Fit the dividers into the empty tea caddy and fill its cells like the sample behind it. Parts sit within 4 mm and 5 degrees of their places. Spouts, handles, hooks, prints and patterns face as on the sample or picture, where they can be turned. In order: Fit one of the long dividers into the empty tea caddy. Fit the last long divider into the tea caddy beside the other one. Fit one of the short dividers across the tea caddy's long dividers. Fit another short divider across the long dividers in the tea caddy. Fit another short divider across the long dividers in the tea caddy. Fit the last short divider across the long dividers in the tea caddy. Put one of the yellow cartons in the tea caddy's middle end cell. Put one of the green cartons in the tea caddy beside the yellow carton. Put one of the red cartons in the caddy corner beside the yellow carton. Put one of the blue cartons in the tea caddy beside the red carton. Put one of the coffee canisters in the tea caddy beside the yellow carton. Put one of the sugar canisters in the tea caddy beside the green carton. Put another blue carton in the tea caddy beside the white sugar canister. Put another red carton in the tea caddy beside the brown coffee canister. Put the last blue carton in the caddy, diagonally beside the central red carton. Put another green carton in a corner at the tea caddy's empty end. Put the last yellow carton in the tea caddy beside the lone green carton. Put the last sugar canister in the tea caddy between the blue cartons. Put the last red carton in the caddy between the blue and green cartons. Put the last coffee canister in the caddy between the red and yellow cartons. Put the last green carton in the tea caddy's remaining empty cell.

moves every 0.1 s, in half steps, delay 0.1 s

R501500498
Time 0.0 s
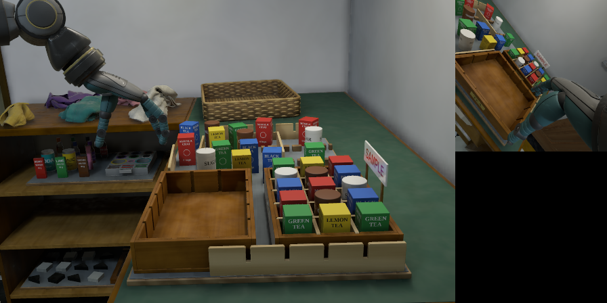C518 R458552429500600500599500512080t513490603i518589604m503590605e363514388

B505502497
B516506489
B531510479
B544514470
B551517466
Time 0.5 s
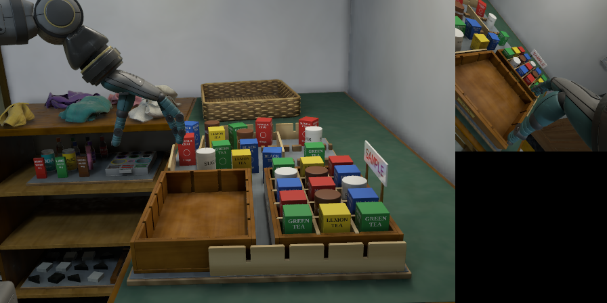C518 R468552428500600500600500508080t513490603i518589604m503590605e369514390

B552517465
R500498500 B546515469
B535511476
B520507486
hold
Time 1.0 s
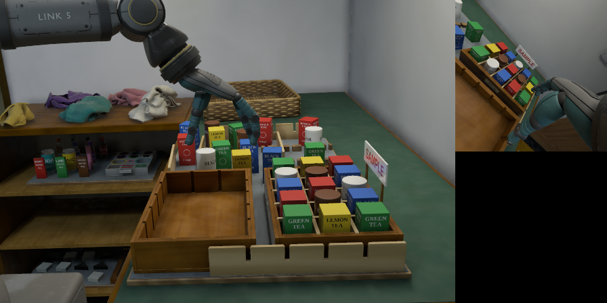C518 R495553426500600500600500497080t513490603i518589604m503590605e393514398

hold
hold
hold
hold
Rm500499500
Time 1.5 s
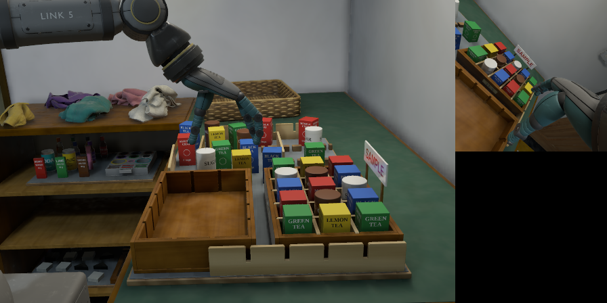C518 R495552425500600500600500497080t513490603i518589604m503590605e395514399

Ri498500500m500487500
Ri497500500m500460488
Ri496500500m501453471
Rm502463460
Ri498500500m502483468
hold
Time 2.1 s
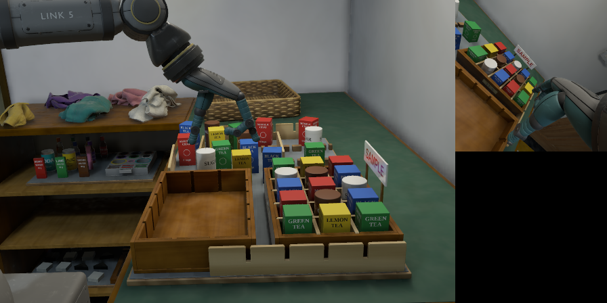C518 R495552425500600500600500497063t513490603i514589604m504542580e395514399

hold
hold
R513504494503498499500t500505501i499495501m500500499
R525512490503496497500t500511501i500489501
R548524480507492494500t500512501i500489501
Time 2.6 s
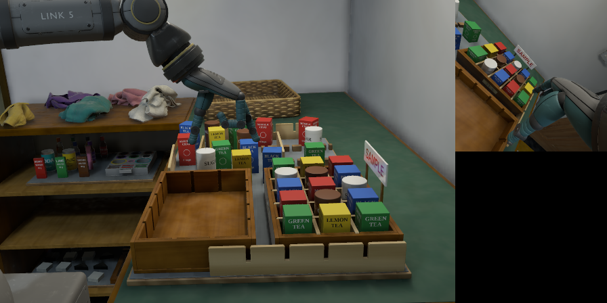C518 R496552425500600500600500497059t513490604i513588604m505537563e395514399

R568534474510488491500t500513500i500488500
R585542468512484490500t500512500i500487500
R595546464513482488500t500512500i500487500
R601548460514482486500t500503500i500498500
R603550460513482483500t500511499i500491499m500500499
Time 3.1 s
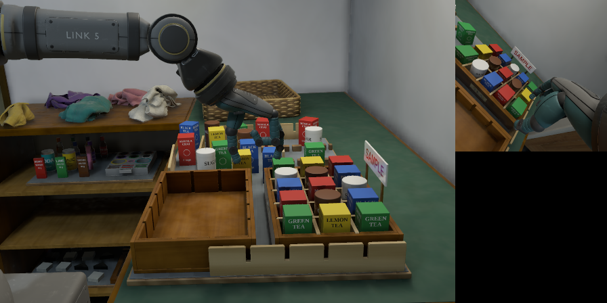C518 R510560420505600507600494506030t513509605i513568605m505537563e404514399

R606552459513482482500t499500500i500498500m499500500
R605552461513482482500t500503500i500495500m499500500
R605552461513482482500t500502500i500497500m500500501
R605550461513482483500t502518496i502482496m501500498
R602550462513482482500t500501500i500499500m501500500
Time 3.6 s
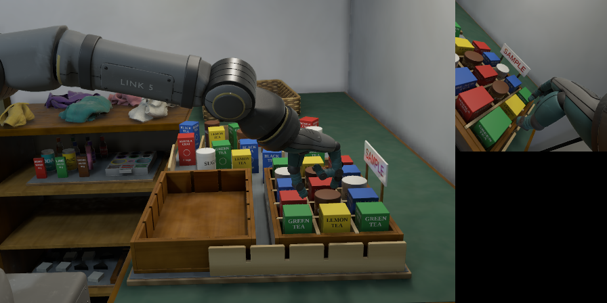C518 R532571412515597518596481519022t513514604i513562605m505537562e423519397

R600550463513482482500t500506499i500495499
R595550466512484481500t499493502i499509502m500500501
R587546469510486485500
R565540476507488488500
R542532484505492491500t500498500
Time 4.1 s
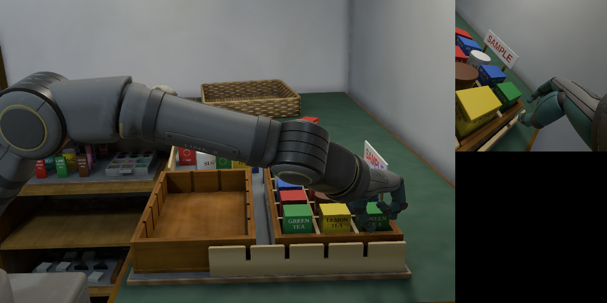C518 R553581404524593528591468528016t513519604i513559605m506537562e443534387

R523518491
R510508497
R503500499501500498500
hold
hold
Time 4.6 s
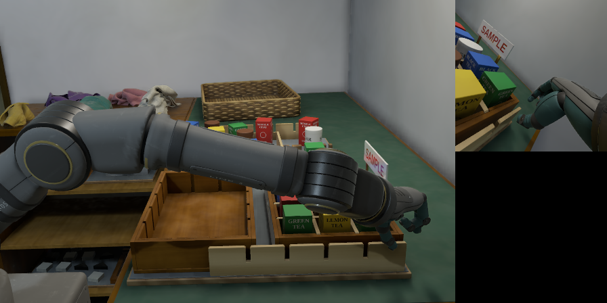C518 R559586402526591531588464531019t512517605i513561605m506537562e448540384

R497508501
R495518502
R493528502
R491532501
R487528501
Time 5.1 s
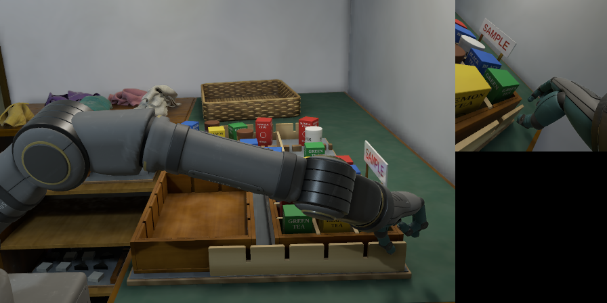C518 R559588403527591531588464531019t512517604i513561605m506537562e448540383

R485518501
R481508499
R474502501
R463500501
R452500501
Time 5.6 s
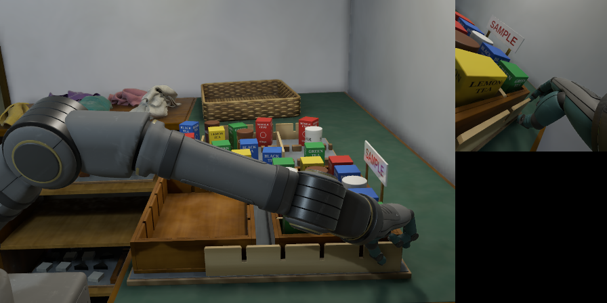C518 R555592403527591531588464531020t512517604i513562605m506537562e445538382

R444498500
R444498500
R451500500
R463500501
R483498500
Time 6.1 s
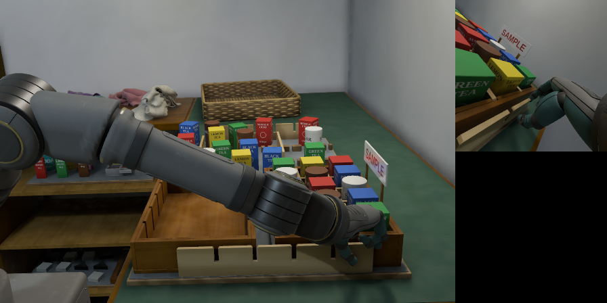C518 R545592403527591531588464530020t512517604i513562605m506537562e437531379

R496496500
R503496499
hold
hold
hold
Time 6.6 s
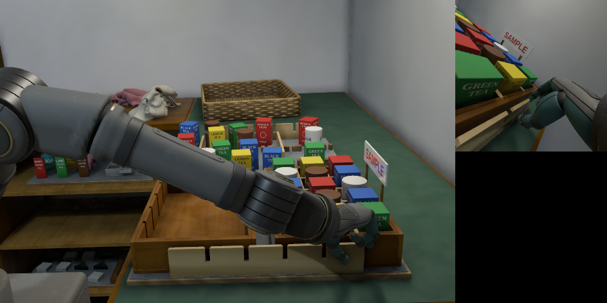C518 R542592403527591531588464531020t512517604i513562605m506537562e435530379

R498484499500498500500
R496468500498494499500t500504500i500497500
R484452502492484499500t500506500i500495500
R471448504485474499500i500495500
R460456504481466499500t500505500i500494500
